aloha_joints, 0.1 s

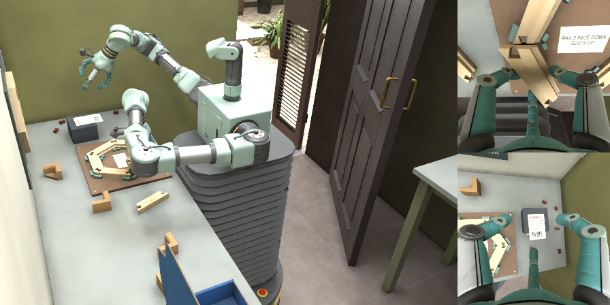R joints 135 67 -97 117 -140 127 -61, 459 -414 279, 54 -25 -81, -49 -87 -5, 83, tips 0 -49 147, 43 25 146, -43 24 146. L joints 90 -5 -75 102 -136 133 -4, 355 -107 83, 0 1 -100, 47 -88 -1, 47, tips 0 37 147, 24 -16 145, -24 -17 145. Torso joints 265. Base. Camera 703 1248 1013, -40 -74 -55, -89 45 5
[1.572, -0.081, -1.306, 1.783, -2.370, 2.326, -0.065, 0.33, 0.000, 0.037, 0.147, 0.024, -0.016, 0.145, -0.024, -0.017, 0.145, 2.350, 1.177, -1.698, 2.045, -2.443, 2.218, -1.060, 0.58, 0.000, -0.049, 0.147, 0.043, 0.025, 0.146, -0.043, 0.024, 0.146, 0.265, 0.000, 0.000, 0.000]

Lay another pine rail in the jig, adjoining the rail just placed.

[1.533, -0.094, -1.327, 1.795, -2.395, 2.312, -0.016, 0.23, 0.000, 0.025, 0.144, 0.020, -0.008, 0.143, -0.020, -0.011, 0.143, 2.349, 1.177, -1.698, 2.045, -2.443, 2.218, -1.060, 0.58, 0.000, -0.049, 0.147, 0.043, 0.024, 0.147, -0.042, 0.024, 0.146, 0.265, 0.000, 0.000, 0.000]
